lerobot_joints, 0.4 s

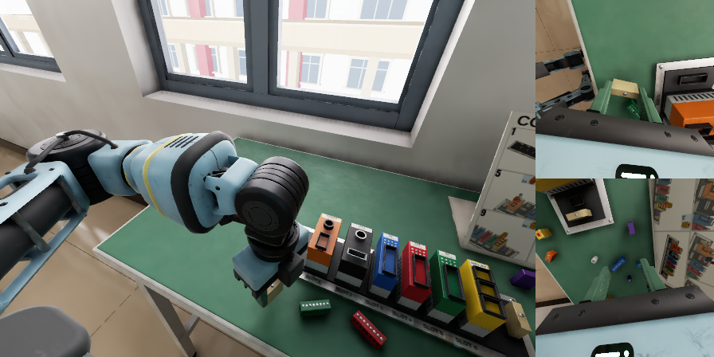R joints 129 46 -83 72 -89 102 -63, 611 -358 139, -1 0 -100, 100 0 -1, 53. L joints 119 35 -84 124 89 -94 -22, 406 114 52, 1 -1 -100, 94 -34 1, 43. Torso joints 321. Base. Camera 220 37 436, 73 34 -60, 42 -91 0
{"right_j1.pos": 128.6, "right_j2.pos": 45.5, "right_j3.pos": -82.8, "right_j4.pos": 72.3, "right_j5.pos": -89.2, "right_j6.pos": 102.2, "right_j7.pos": -62.9, "right_grip.pos": 48, "left_j1.pos": 118.6, "left_j2.pos": 35.4, "left_j3.pos": -84.3, "left_j4.pos": 124.0, "left_j5.pos": 88.7, "left_j6.pos": -94.2, "left_j7.pos": -21.6, "left_grip.pos": 39, "t1.pos": 321.1, "forward.pos": 0.0, "left.pos": 0.0, "turn_left.pos": 0.0}

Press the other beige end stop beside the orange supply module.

{"right_j1.pos": 128.7, "right_j2.pos": 45.5, "right_j3.pos": -82.8, "right_j4.pos": 72.3, "right_j5.pos": -89.2, "right_j6.pos": 102.3, "right_j7.pos": -62.9, "right_grip.pos": 48, "left_j1.pos": 122.2, "left_j2.pos": 30.7, "left_j3.pos": -83.0, "left_j4.pos": 107.3, "left_j5.pos": 90.8, "left_j6.pos": -96.3, "left_j7.pos": -22.2, "left_grip.pos": 30, "t1.pos": 320.2, "forward.pos": 0.0, "left.pos": 0.0, "turn_left.pos": 0.0}
